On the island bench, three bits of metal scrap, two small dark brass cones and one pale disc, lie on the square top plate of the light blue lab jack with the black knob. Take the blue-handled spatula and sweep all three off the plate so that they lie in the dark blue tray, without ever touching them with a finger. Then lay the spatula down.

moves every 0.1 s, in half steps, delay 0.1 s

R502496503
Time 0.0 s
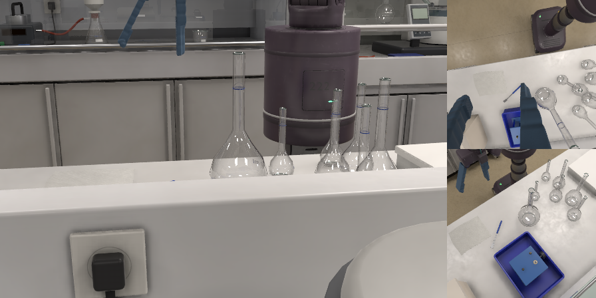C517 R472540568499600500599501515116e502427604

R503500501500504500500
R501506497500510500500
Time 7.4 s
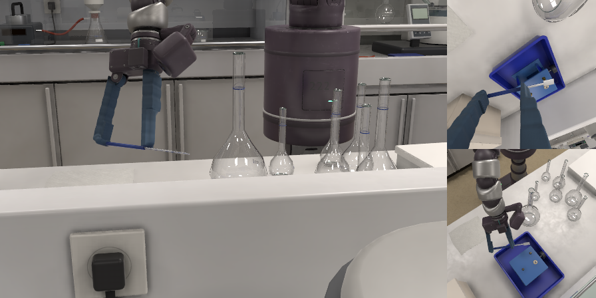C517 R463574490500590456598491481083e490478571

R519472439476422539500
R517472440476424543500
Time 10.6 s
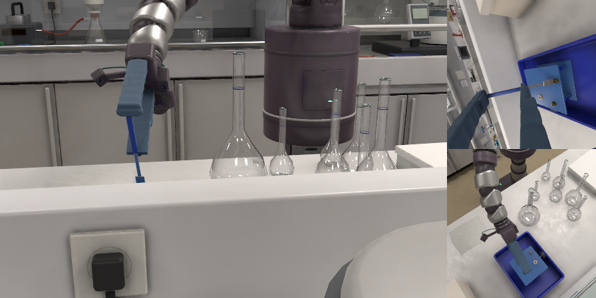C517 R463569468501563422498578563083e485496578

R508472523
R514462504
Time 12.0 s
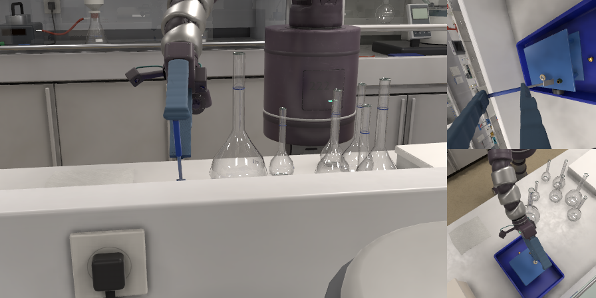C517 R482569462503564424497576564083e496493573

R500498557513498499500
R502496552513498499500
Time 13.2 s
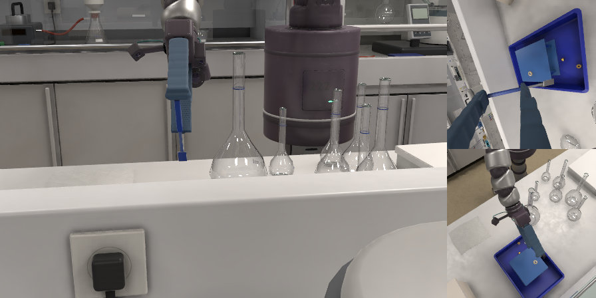C517 R482563476504572431497569572083e499479579

R502496492
R502496476497500499500
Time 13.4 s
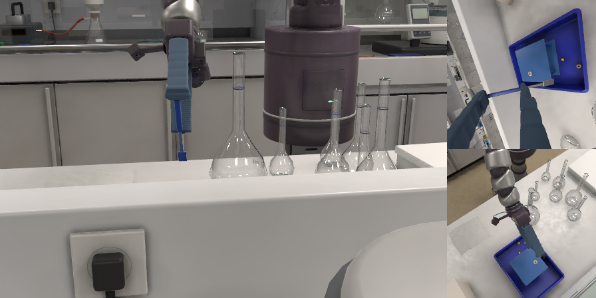C517 R482563476504572431497569572083e499479579

R502498455494500501500
R501498437489500501500
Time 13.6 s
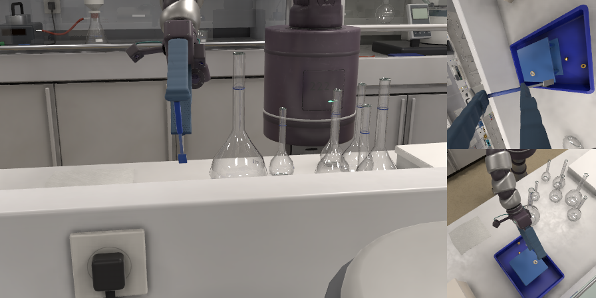C517 R482563472504572430497570571083e498479577

R501498424489500501500e499538450
R503500420488500502500e501544444
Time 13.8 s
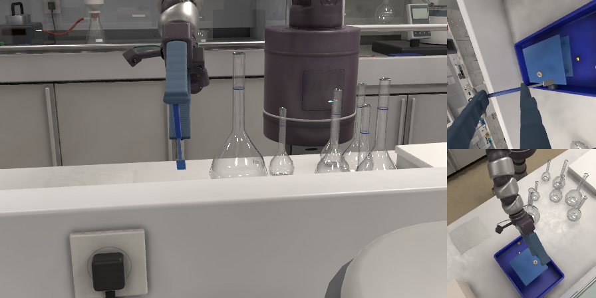C517 R482563464505569428496572569083e497483573

R502496421488502502500
R499498429488502502500
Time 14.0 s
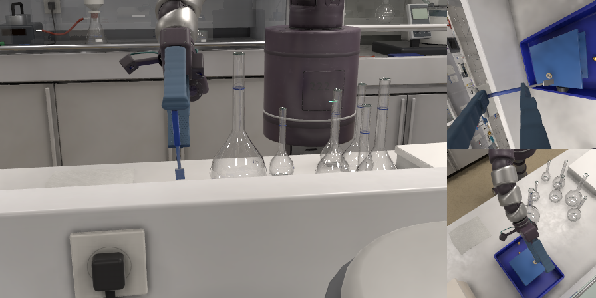C517 R482564455506567426496574567083e497487567

R498508451
R499514473492502502500
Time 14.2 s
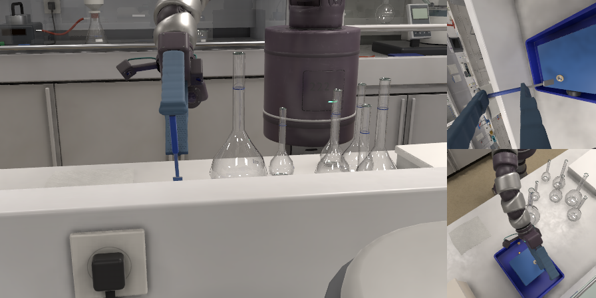C517 R482564448506565424496576565083e498493561

R501522493494502501500
R498518505
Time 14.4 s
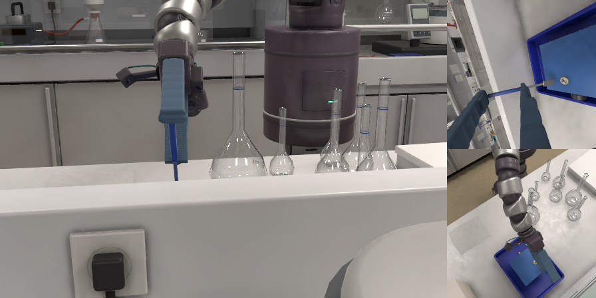C517 R482567446505564423496577563083e498498559

R498510517
R501502530503500501500
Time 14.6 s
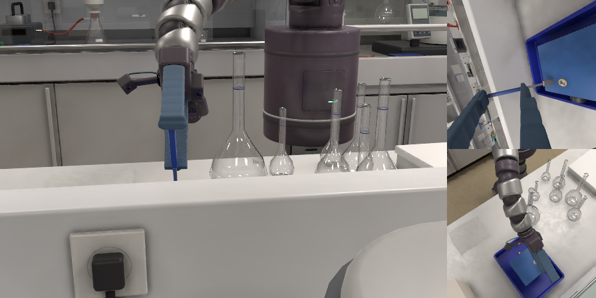C517 R482570446505563422496578563083e498500560

R500498548509500500500
R500500562511500499500
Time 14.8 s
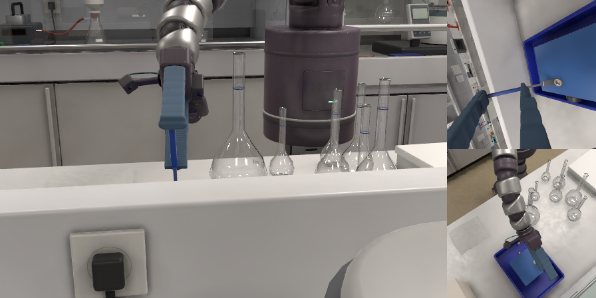C517 R482570450504563423496577563083e497499562

R498500570512498500500e492456530
R500502569513498499500e493458525
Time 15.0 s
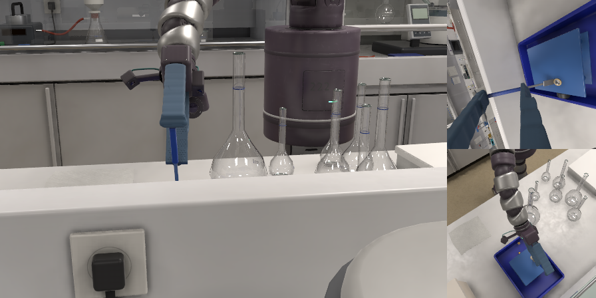C517 R481570457503566425496575566083e497495566

R499502567513498499500e496462525
R499500560511498499500e497468523
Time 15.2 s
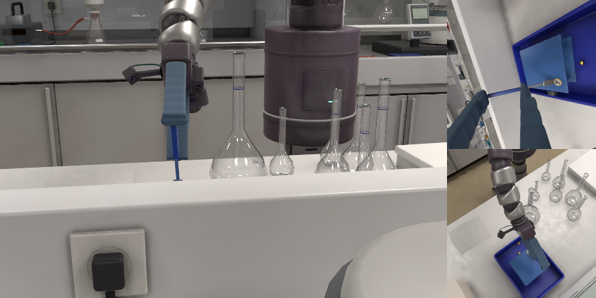C517 R481571464503570428495572569083e496490570

R500488548509498500500e500470521
R500472532e501468513
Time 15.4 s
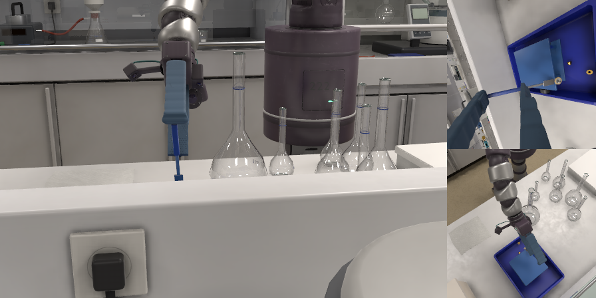C517 R481571471504572430495570571083e496487573

R502458515
R504458507
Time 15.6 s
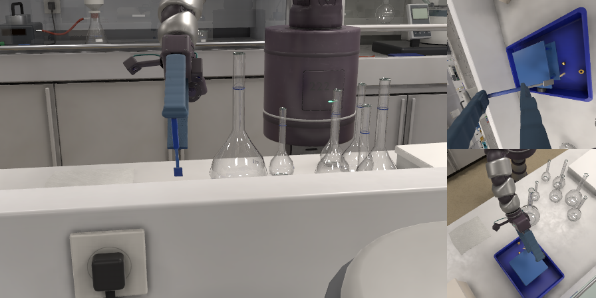C517 R480569474503573432495568573083e497483575

R504470503
hold
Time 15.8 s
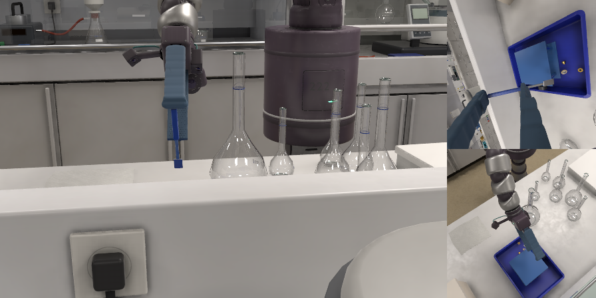C517 R480565474504573432495568573083e497480576

R503494501
hold
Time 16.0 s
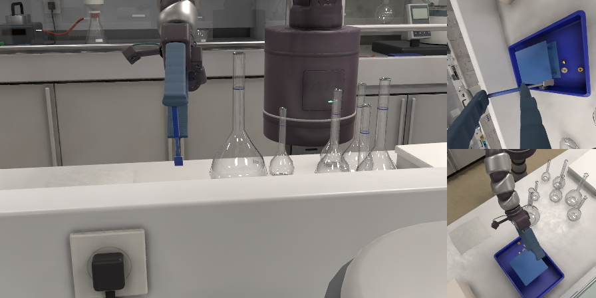C517 R480565474504573432495568573083e497479576

hold
hold
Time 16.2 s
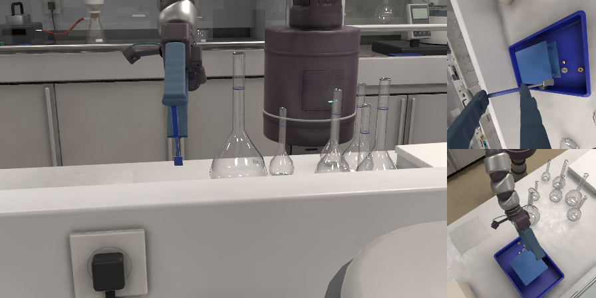C517 R480565474504573432495568573083e497479576

hold
hold
R504494503
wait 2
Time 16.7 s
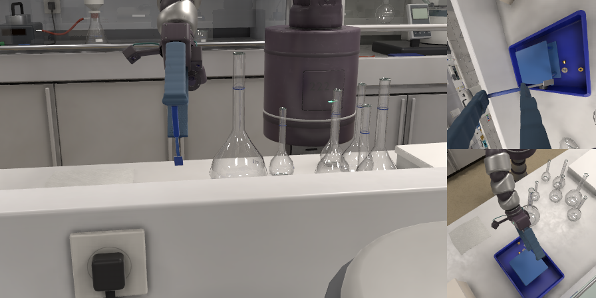C517 R480564474504573432495568573083e497479576

hold
R494498506502508492500
R485502511506516485500
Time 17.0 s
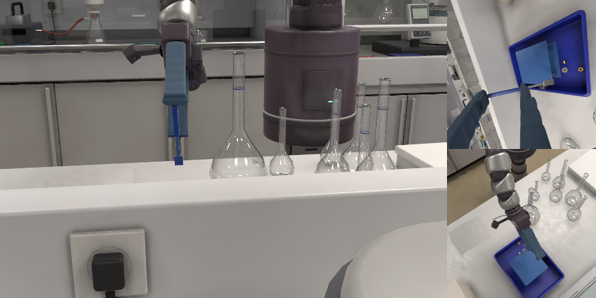C517 R480565474504573432495568573083e497479576

R478504517508524482500
R475506521508530477500
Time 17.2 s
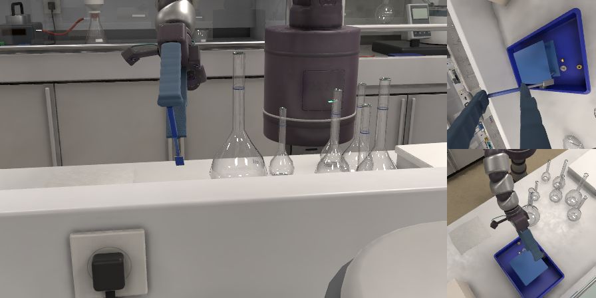C517 R479565475504574433503567574083e496479575

R467512530512544468500
R461516536514554460500
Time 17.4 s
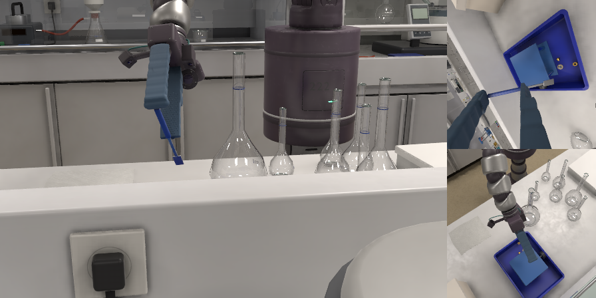C517 R476566476504575434517565574083e495477575

R456518541517566453500
R459522546519570453500
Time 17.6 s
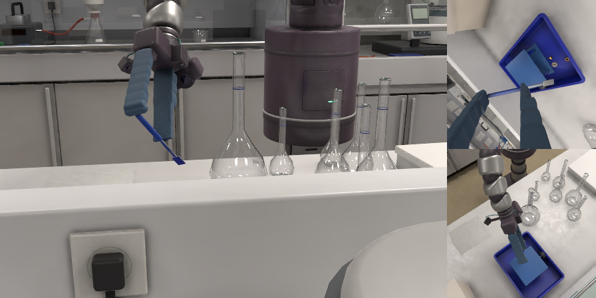C517 R471568480503577436541557571083e494475573

R466524546519574453500
R469522547518576455500
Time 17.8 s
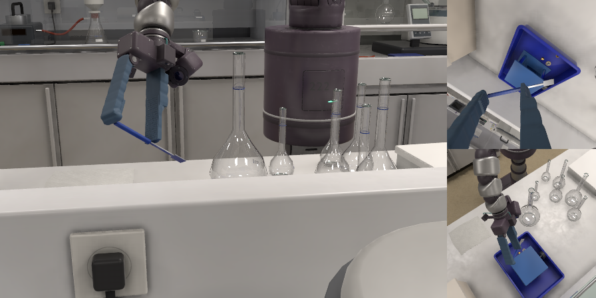C517 R466570484502581441568543560083e492474572

R471522546518578458500
R473522545514578460500
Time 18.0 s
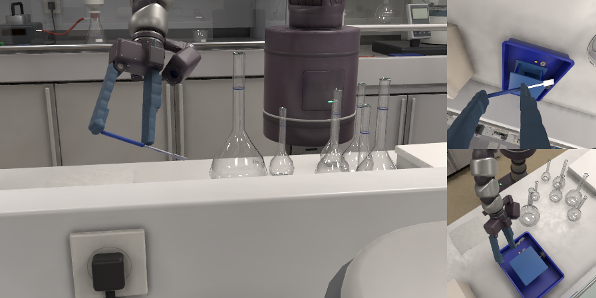C517 R463573489501584446588525540083e490474572

R476524548512580461500
R481524547513580463500
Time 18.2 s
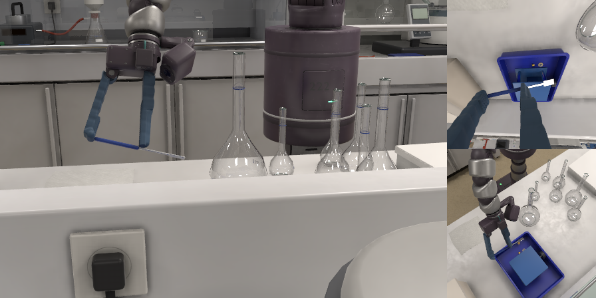C517 R459575493499587450599509513083e490474572

R484524546514580464500
R489524545514580467500
